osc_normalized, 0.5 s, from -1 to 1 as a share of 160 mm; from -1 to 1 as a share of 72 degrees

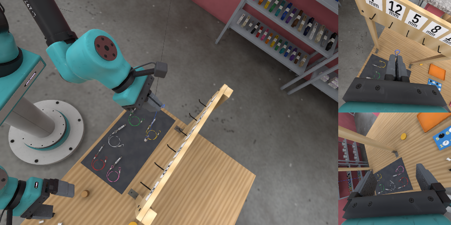R 595 -262 253, 77 4 -64, -40 -75 -53, 94. L 750 50 441, 78 -3 -63, 0 -100 4, 3. Camera 764 -145 897, 6 39 -92, 93 32 20

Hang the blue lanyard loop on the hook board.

[0.000, 0.000, 0.000, 0.000, 0.000, 0.000, -1.00, 0.198, 0.157, 0.284, 0.027, -0.112, -0.047, 1.00]
